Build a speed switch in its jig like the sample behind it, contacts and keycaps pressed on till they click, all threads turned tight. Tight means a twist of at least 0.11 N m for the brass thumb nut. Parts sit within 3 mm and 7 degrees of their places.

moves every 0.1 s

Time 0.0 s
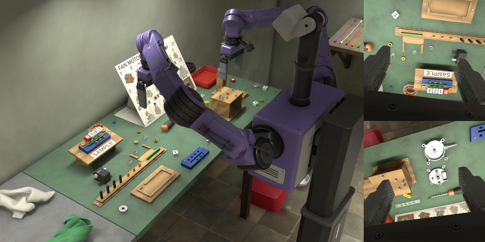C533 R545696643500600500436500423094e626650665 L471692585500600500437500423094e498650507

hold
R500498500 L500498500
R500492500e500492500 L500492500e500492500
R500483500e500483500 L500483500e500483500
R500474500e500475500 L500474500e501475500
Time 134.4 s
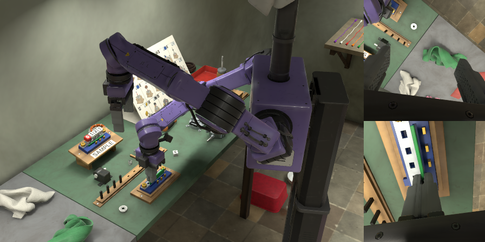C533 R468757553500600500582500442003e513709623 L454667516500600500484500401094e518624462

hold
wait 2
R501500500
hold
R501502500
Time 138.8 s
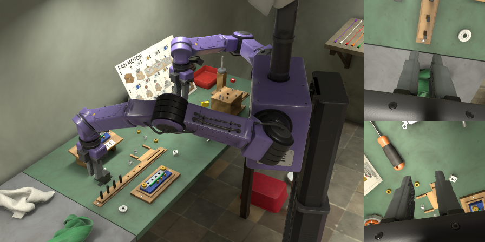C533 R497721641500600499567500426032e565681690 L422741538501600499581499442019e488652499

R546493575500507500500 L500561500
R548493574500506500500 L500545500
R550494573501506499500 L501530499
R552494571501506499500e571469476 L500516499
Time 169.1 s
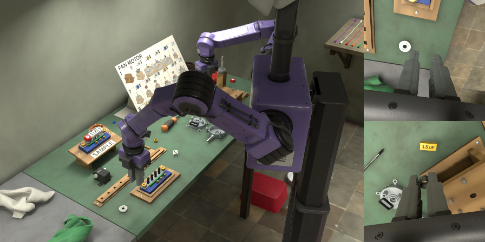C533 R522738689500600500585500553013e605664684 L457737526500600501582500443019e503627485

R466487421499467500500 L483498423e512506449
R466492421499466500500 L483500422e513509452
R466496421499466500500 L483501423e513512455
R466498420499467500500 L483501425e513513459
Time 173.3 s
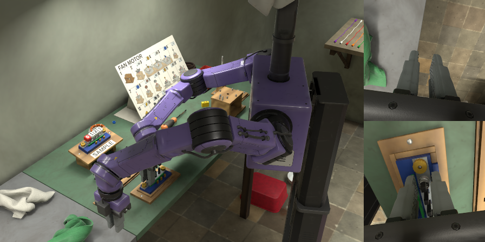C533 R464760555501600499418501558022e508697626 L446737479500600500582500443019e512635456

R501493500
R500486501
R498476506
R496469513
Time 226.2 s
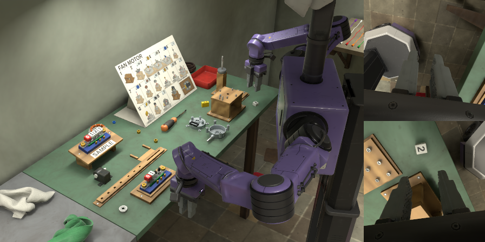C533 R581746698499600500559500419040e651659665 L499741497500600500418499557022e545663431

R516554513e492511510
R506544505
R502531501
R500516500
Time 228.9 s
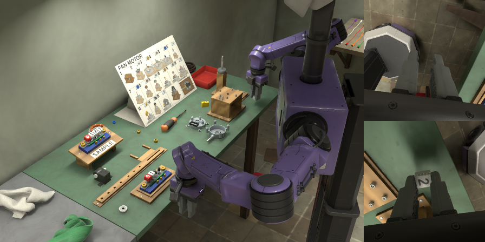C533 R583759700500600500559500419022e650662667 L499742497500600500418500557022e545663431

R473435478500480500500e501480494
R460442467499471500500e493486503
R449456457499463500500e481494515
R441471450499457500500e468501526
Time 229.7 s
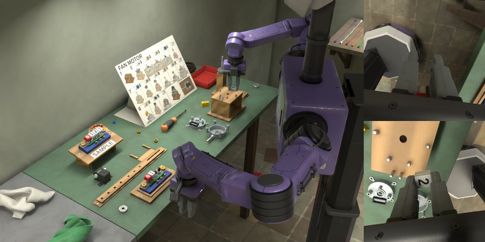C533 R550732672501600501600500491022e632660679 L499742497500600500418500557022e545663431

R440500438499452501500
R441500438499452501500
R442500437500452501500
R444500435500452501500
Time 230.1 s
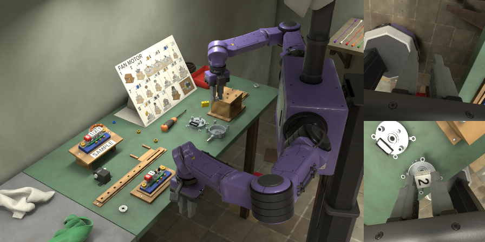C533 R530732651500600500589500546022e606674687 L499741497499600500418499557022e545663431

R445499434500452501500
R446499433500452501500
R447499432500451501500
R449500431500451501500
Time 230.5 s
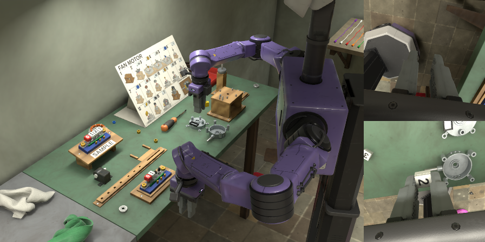C533 R512732629500600500550500587022e576686682 L499742497500600500418500557022e545663431

R450500430499451501500
R451500430499452500500e432502452
R452500429499452500500
R454500428500452501500
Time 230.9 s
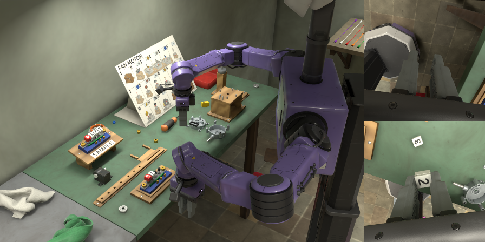C533 R495732605501600500495500600022e551686666 L499741497499600500418500557022e545663431

R455500427500452502500
R457500427499452501500
R460505429499454501500
R463513435499458501500
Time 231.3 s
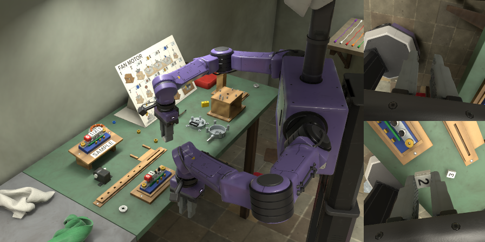C533 R480732580501600501442500582022e535682643 L499742497500600500418500557022e545663431

R470525447499466501500
R479535463499476501500
R488538479499486501500
R494533491
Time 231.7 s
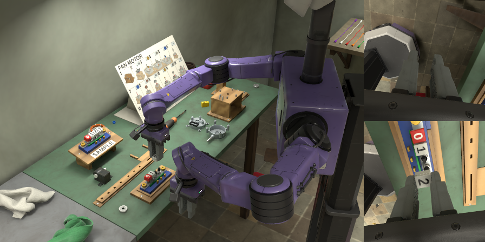C533 R472740565501600501420500560022e530684625 L499742497500600500418500557022e545663431

R497523498
hold
hold
hold
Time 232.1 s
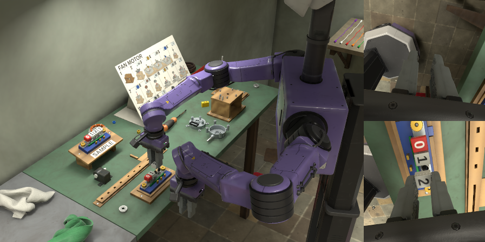C533 R471747564500600500418500557022e530687624 L499742497500600500418500557022e545663431

hold
R500506502
R500511502e502510500
R500514502
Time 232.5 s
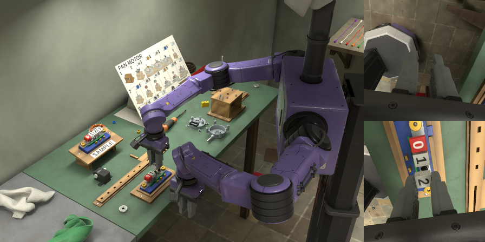C533 R471750564500600500418500557022e530688624 L499742497500600500418500557022e545663431

R500511501
hold
R500503500
hold
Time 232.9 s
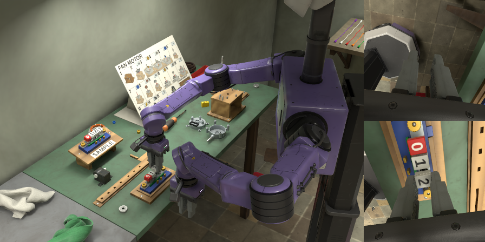C533 R471752564500600500418500557022e531690624 L499742497500600500418500557022e545663431

hold
hold
R500502500
R500504500
R500507500
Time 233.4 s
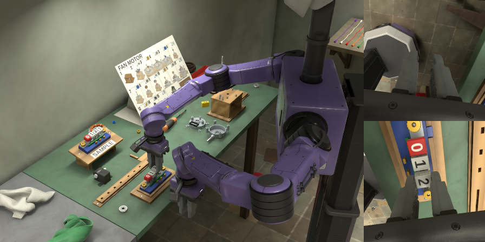C533 R471752564500600500418500557022e531690624 L499742497500600500418500557022e545663431

R500508500
hold
hold
hold
hold
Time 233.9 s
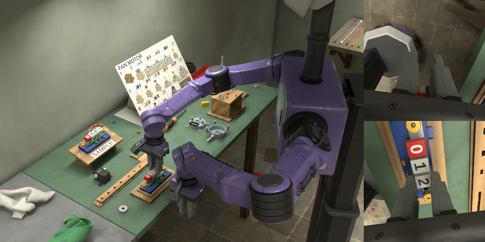C533 R471755564500600500418500557022e531691623 L499742497500600500418500557022e545663431

R500500500500501500510
R500500500500501500508
hold
hold
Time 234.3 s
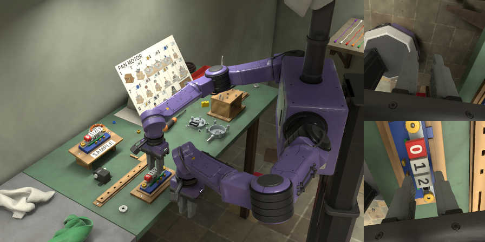C533 R471755564500600500419500558030e531691623 L499742497500600500418500557022e545663431

R500496500
R500490500
R502480504500501500500
R504471510500505500500
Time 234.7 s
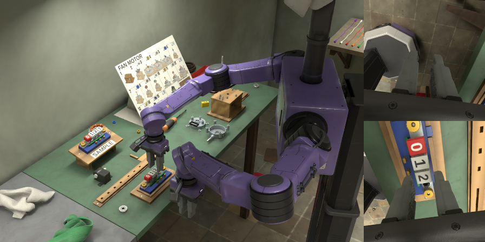C533 R471752565500600500419500558030e531690624 L499742497500600500418500557022e545663431

R509468523500513500500
R516474538500522500500
R522485555500532500500
R528497569500539499500
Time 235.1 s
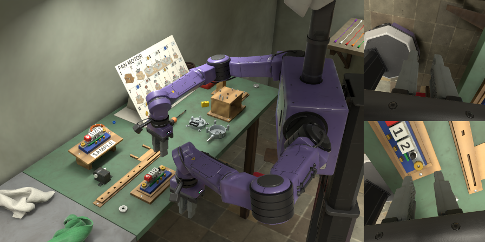C533 R477742578499600500437499578030e533686637 L499742497500600500418499557022e545663431

R529510574500542499510e536516566
R529522572500541499500e541521559
R525533560500535499500e538524544
R518542543500526499500e530524528
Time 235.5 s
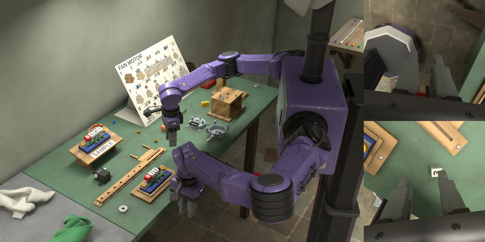C533 R485748599499600500474500596040e546692658 L499741497500600500418499557022e545663431

R511542525500515499500
R505535512501507500500
R501523504
hold
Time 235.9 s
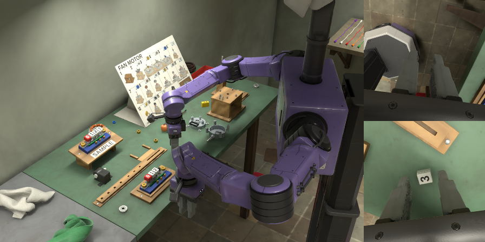C533 R487761605500600500487500599040e551698661 L499742497500600500418500557022e545663431

R500504500500500500500
hold
hold
hold
R501505500500498500500
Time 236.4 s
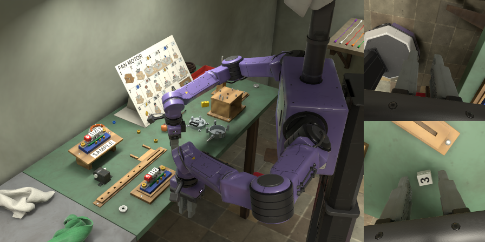C533 R487762605500600500487500599040e551699661 L499742497500600500418500557022e545663431

R501510500500497500500
R501515500500497500500
R501515500
R500511500
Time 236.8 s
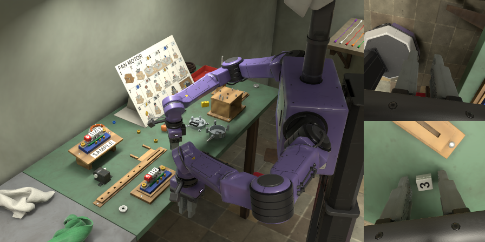C533 R488766605500600500484500599040e551700660 L499742497500600500418500557022e545663431

hold
hold
hold
R500500500500500500460
hold
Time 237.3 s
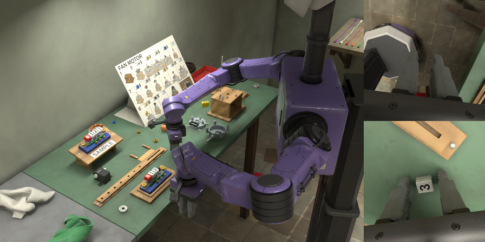C533 R488767605500600500484500599040e551701660 L499742497500600500418500557022e545663431

hold
hold
R500499500
R500493500
R500485499
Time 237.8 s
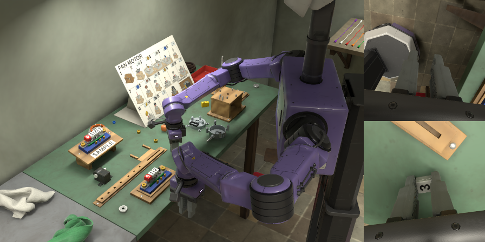C533 R488767605500600500484500599022e551701660 L499742497500600500418500557022e545663431

R499472498500504500500
R498461494500511500500
R496457488500524500500
R493459480500536500500e487493488
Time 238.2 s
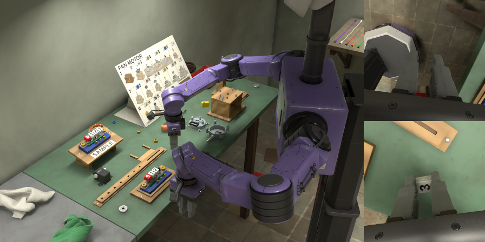C533 R487755604499600500495500600022e549696660 L499742497500600500418500557022e545663431

R491467475500545499500e484498481
R490475472500550499500e484503477
R490482472500551500500e484505475
R490487472500552500500e486507474
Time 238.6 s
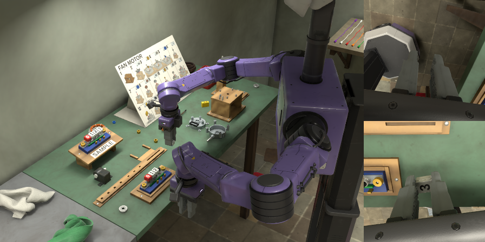C533 R484746595500600500549500587022e544696653 L499742497500600500418500557022e545663431

R491490472500552500500e487508473
R490492472500552500500
R490494472500552500500
R490496472500552500500
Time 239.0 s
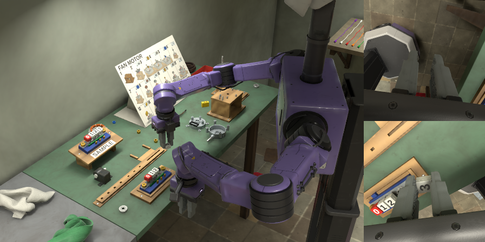C533 R480742586500600500590500543022e540699644 L499742497500600500418500557022e545663431

R490497472500551500500
R491498473500549500500
R492498477501543500500
R494499481500536500500
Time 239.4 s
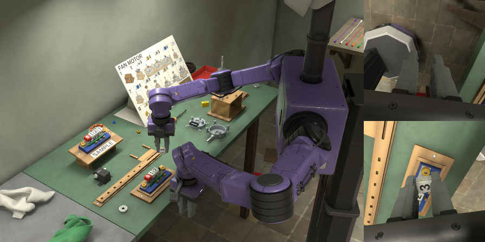C533 R478742577501600500600499493022e536701634 L499742497500600500418500557022e545663431

R495500485500529501500
R495502487500525501500
R495506487500524500500
R495511487500523500500
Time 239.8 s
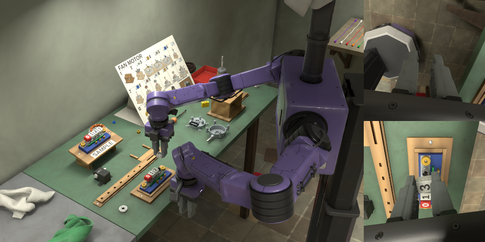C533 R476742572500600500591500459022e536703628 L499742497500600500418500557022e545663431

R497516491500517500500
R498517495
R500512499
hold
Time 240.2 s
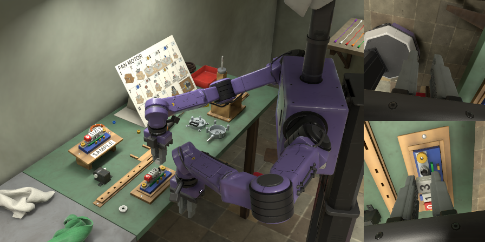C533 R475747569500600500582500443022e536706624 L499742497500600500418500557022e545663431

hold
hold
R500500500
R500501500
R500506500500501500500
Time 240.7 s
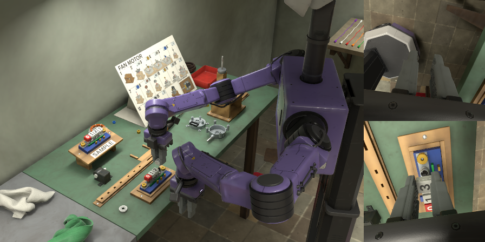C533 R474748569500600500582500443022e536706624 L499742497500600500418500557022e545663431

R500510499
R500512499
R500510499
R500506500
